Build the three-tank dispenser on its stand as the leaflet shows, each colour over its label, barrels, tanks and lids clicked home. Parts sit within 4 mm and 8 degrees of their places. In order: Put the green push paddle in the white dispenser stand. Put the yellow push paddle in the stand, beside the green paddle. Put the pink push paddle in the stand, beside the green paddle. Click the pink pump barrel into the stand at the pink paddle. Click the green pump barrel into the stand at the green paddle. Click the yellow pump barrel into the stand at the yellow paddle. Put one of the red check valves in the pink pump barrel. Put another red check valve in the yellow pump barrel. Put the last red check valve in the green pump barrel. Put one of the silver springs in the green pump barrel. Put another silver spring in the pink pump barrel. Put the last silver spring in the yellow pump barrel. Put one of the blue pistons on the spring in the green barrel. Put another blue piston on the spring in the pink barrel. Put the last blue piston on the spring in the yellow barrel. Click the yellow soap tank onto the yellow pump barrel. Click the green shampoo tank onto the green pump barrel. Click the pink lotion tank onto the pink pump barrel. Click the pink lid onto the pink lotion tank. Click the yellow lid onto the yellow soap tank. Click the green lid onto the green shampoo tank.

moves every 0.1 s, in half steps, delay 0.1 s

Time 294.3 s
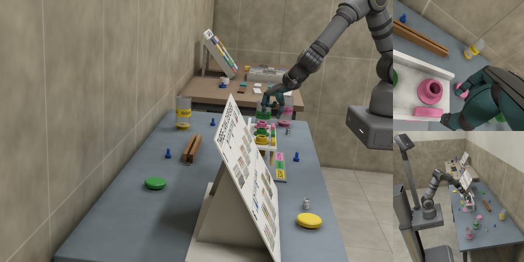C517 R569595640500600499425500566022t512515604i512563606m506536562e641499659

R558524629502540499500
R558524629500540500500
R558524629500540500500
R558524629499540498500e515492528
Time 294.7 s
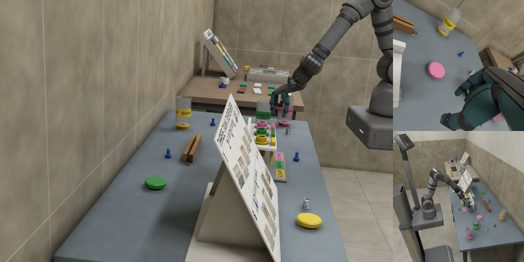C517 R578599661499600500441500581022t512515604i512563606m506536562e646496662

R557526630501540497500e511494530
R557528630501538497500
R556534628502536499500
R554548620500532500500
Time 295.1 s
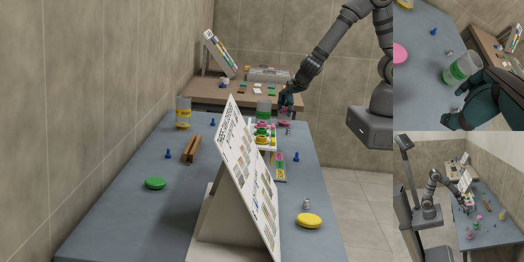C517 R588603683500600499461500592022t512515604i512563606m506536562e649495667

R549562609500530500500
R536574580500522500500
R522574549502516499500
R509554520
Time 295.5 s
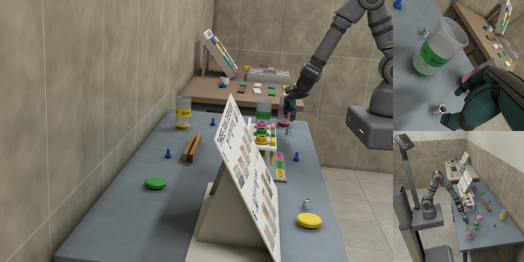C517 R595613700500600499476501597022t512515604i512563606m506536562e644497671

R503528507
hold
hold
hold
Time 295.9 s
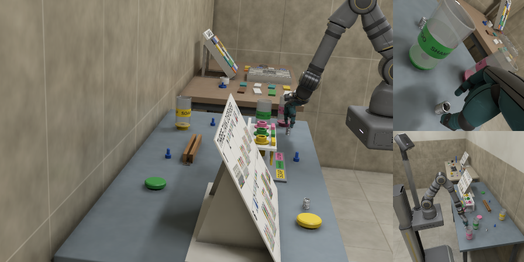C517 R596619701500600500478500598022t512515604i512563606m506536562e638501673

R498512501t500503500i500496500
R498524501t500505500i500494500
R498528501t500505500i500493500
R500524500t500505500i500493500
R500514500t500504500i500493500
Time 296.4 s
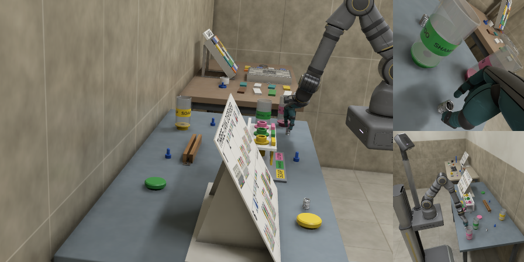C517 R596622701500600500479500598016t512519604i512558606m506536562e636503673

R500508500t501504500i501493500
Rt500504500i501493500
Rt500504500i501493500
Rt500501500i500496499
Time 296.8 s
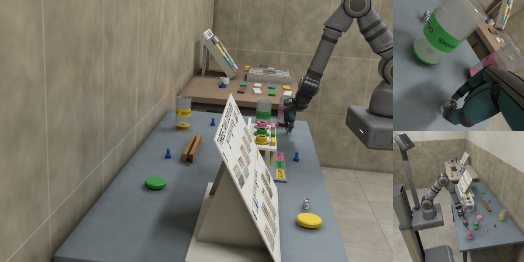C517 R596624701500600500479500598008t513523605i513551606m506536562e634504673

Rt501505498i501493497m500500498
Rt501506498m500500497
R500494500t501509498i501492498
R499470498500496500500t500508499m500500497
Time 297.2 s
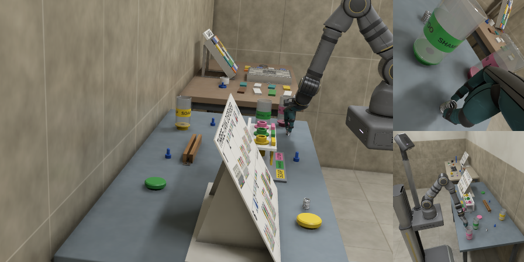C517 R596624701500600500478500598007t513523604i513549605m506536561e634504673

R496440491500492500500
R486416469500482500500
R473408440500472500500m500500498
R461422412500464500500
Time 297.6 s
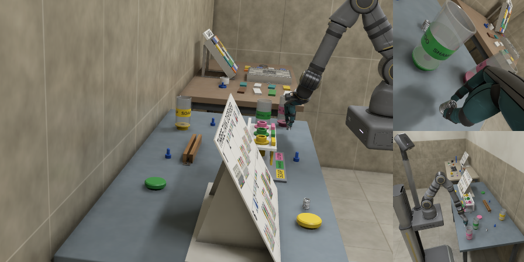C517 R595616700500600500474500597007t512523605i513549606m506536558e641499672

R451440392500458500500
R447454383500456500500
R447460382500454500500
R447464383499452498500
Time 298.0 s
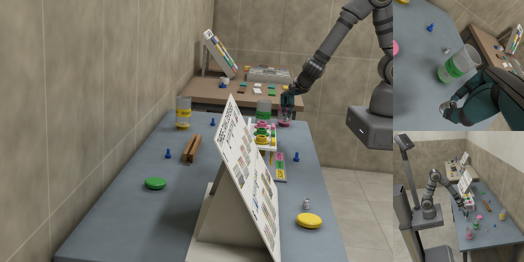C517 R588604683500600501454499589007t512523605i513549606m506536557e649495667

R448464385497452499500
R450466389498452501500
R451466391498452501500
R451466391498452501500
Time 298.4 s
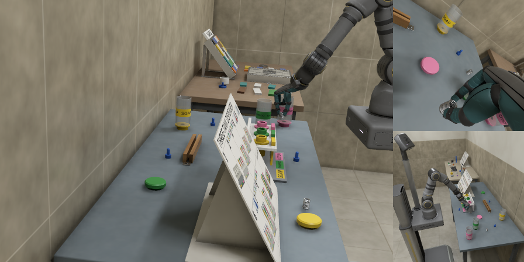C517 R580598664500600500431500573007t512523605i513549606m506536557e650494664

R450466389500452500500
R449464387500452500500
R447464383500452500500e471512493
R446464380498452501500
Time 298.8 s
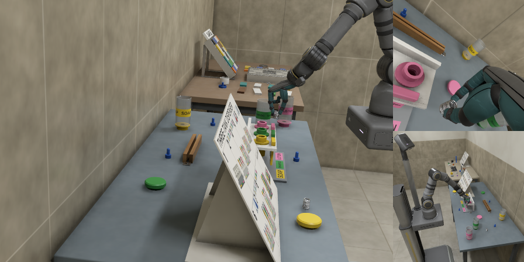C517 R571593646500600501414500551007t512523605i513549606m506536557e648495662

R445468378498454501500
R445476378498458501500
R448490385498464501500
R461514412498472501500
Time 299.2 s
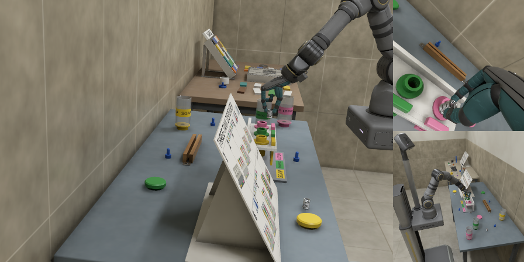C517 R562588625500600501404500527007t512523605i513549606m506536557e642499660

R473534444498482501500
R486534473
hold
hold
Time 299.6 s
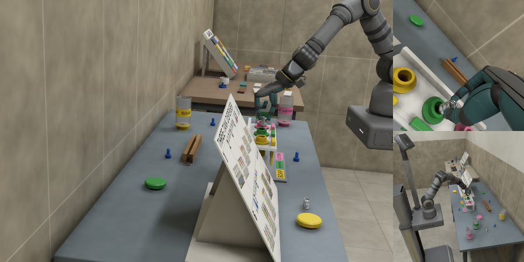C517 R557591613500600500401500514007t512523605i513549606m506536557e634504656

R501500502
hold
Rt502508498m500501499
hold
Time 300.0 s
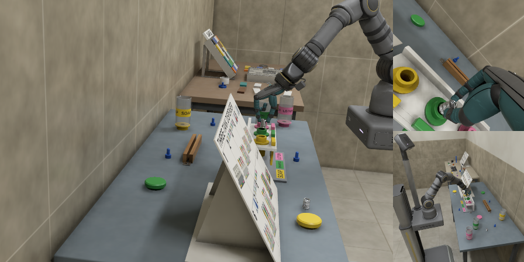C517 R557592613500600500401500514007t512523605i513549606m506536556e634505656

hold
R497500503
R493502503
hold
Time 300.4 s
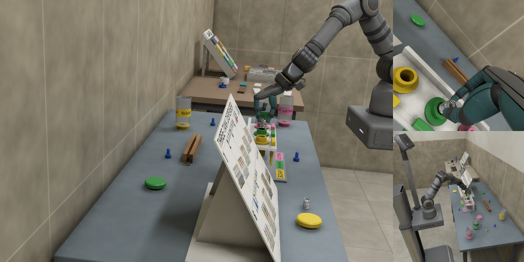C517 R557592613500600500401500514007t514523605i513549606m506537556e634504656

hold
R497502503
R499506503
R499510503
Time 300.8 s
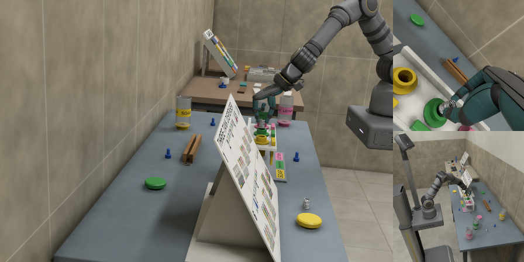C517 R556593613500600500401500514007t514523605i513549606m506537556e633505656

R501512502t499507498
R501512502
R499512503
R499510503
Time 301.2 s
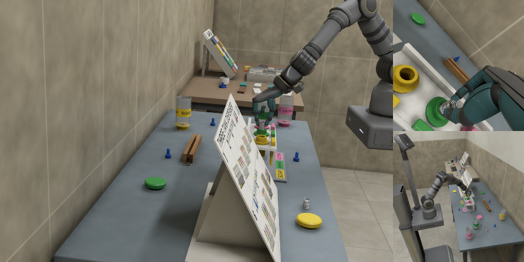C517 R556595613500600500401500514007t513523605i513549606m506537556e633506656

R499510503
hold
R500504500
hold
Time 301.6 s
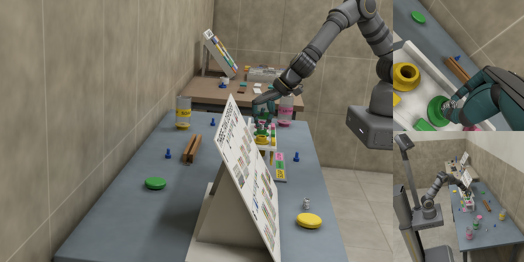C517 R556596613500600500401500514007t512523605i513549606m506537556e632506655

hold
hold
R501500502t501506499i501494498
Rt500502500i500498500
R499502503t500499500i500501500
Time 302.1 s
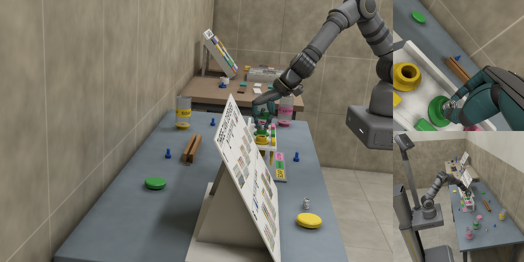C517 R556597613500600500401500514008t513523605i513549606m506537556e632506655

Rt500499500i500501500
Rt500498500i500502500
R499494503t500498500i500503500
R500474511500504500500t500495499i499507499m500500501
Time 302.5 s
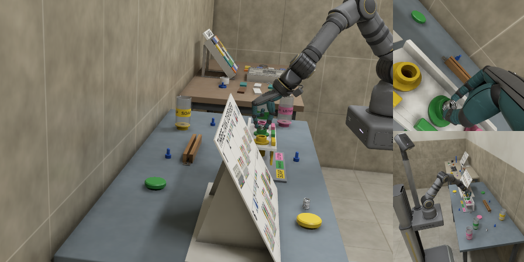C517 R556597613500600500401500514011t512521605i513551607m506537556e632507655

R500454524500510500500t500490500i499513499m500499503
R498454558500520500500t501492500i500511499
R494468595500530500500t500497500m500499503
R493490620500540500500t500502500i500502500m499500504
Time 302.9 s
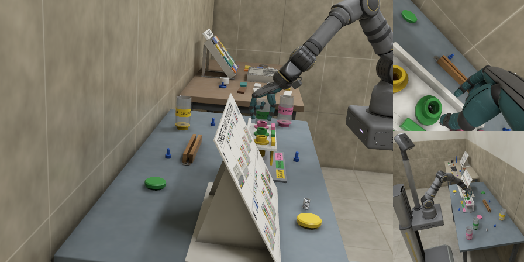C517 R556591618500600500402500521024t513513605i513562606m506536558e634504657

R491506631500544500500e509490529
R492518629500548500500e499498527
R492522624500548500500m500500501
R494522619500548500500
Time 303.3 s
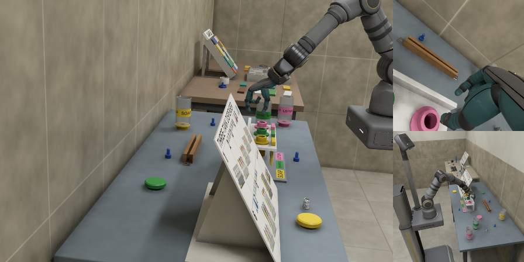C517 R554592639499600499410500545022t513515605i512564606m505536562e637502661

R493522615500548500500
R494522613502548499500
R494522608502548499500
R493522606500548500500
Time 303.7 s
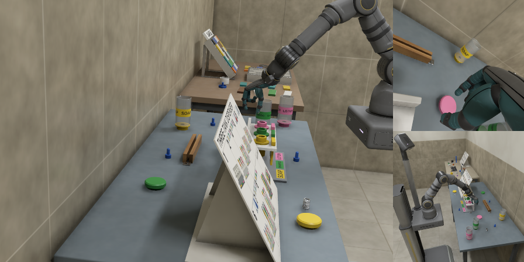C517 R553596658500600500426500567022t513516605i512564606m505536562e635503664

R493522606500548500500
R493522606500548500500
R495522605500548500500
R494522608500548500500
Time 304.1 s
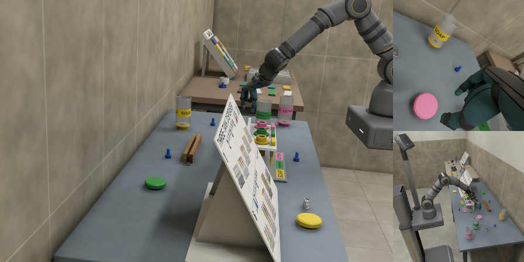C517 R552599675500600500447500585022t513516605i512564606m505536562e631506667

R494522608500548500500
R494522613502548499500e467540535
R493524615502548499500
R493526621500548500500
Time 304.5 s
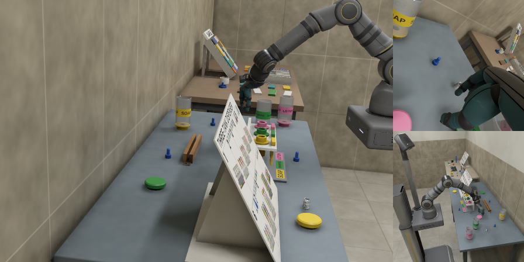C517 R551603694500600500473500596022t513516605i512564606m505536562e626511671

R493530626500548500500
R494540628500546500500
R493550621501542502500
R494562595501534502500
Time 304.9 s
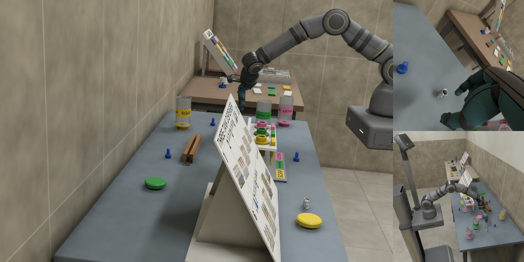C517 R550609714500600499500501600022t513516605i512564606m505536562e620520678

R497564561501524502500
R499548531
hold
hold
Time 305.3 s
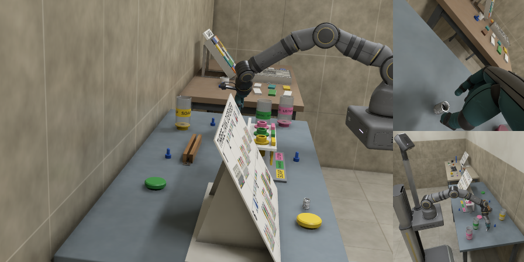C517 R549618724500600500514500599022t513516605i512564606m505536562e615532683

hold
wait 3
R501500497
hold
hold
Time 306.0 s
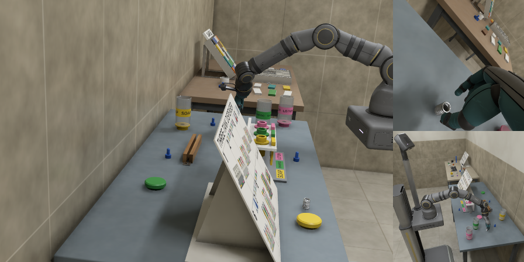C517 R549619725500600500514500599022t513516605i512564606m505536562e615533683

hold
R501510502t500503500i500496500
R501522502t500505500i500494500
R501528502t500505500i500493500
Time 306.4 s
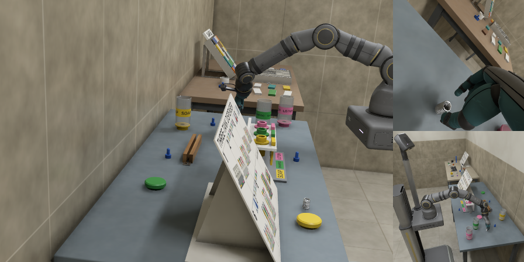C517 R549620724500600500514500599020t513517605i513562606m505536562e615533683

R500524500t500505500i500493500
Rt500505500i500493500
R500506500t500505500i501493500
Rt500505500i501493500
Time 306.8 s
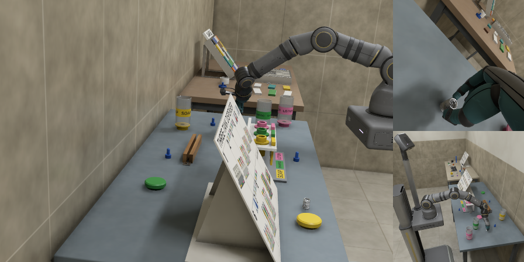C517 R549623724500600500514500599010t513523605i513554606m505536562e614536683

Rt500505500i501493500
Rt500503499i500495498
Rt501506498i501493497m500500498
Rm500500497
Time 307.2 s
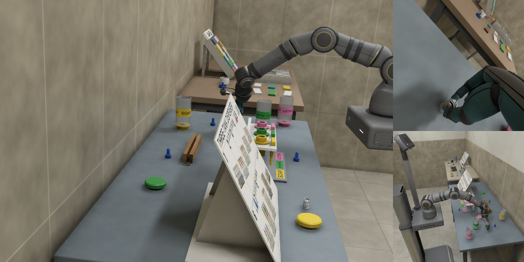C517 R549623724499600500514500599007t513524605i513550606m505536562e614536683

R500494500i501495498
R502472495500496500500m500500497
R503448481500492500500e516454497
R506436449500482500500e524432485
